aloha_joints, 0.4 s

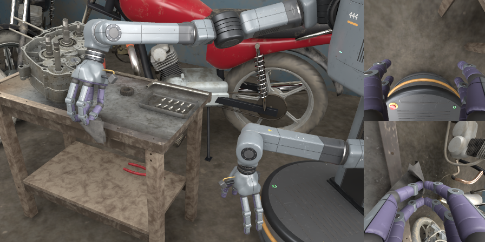R joints 72 18 -48 42 65 -75 -31, 923 -211 707, 34 33 -88, 62 62 47, 0, tips 22 -9 177, 22 7 175, -22 5 176, -22 -7 175. L joints -6 -6 -33 95 -8 -93 123, 452 5 375, 0 0 -100, 0 -100 0, 151, tips 22 88 176, 22 -88 176, -22 -88 176, -22 88 176. Torso joints 386. Camera 943 741 1248, -29 -80 -52, -94 33 2
[-0.104, -0.104, -0.584, 1.662, -0.144, -1.631, 2.139, 1.00, 0.022, 0.088, 0.176, 0.022, -0.088, 0.176, -0.022, -0.088, 0.176, -0.022, 0.088, 0.176, 1.253, 0.307, -0.833, 0.733, 1.140, -1.305, -0.543, 0.00, 0.022, -0.009, 0.177, 0.022, 0.007, 0.175, -0.022, 0.005, 0.176, -0.022, -0.007, 0.175, 0.386]

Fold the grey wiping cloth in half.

[-0.105, -0.103, -0.584, 1.663, -0.144, -1.631, 2.139, 1.00, 0.022, 0.088, 0.176, 0.022, -0.088, 0.176, -0.022, -0.088, 0.176, -0.022, 0.088, 0.176, 1.263, 0.306, -0.830, 0.742, 1.137, -1.319, -0.532, 0.00, 0.022, 0.016, 0.163, 0.022, -0.025, 0.156, -0.022, -0.026, 0.156, -0.022, 0.024, 0.157, 0.386]
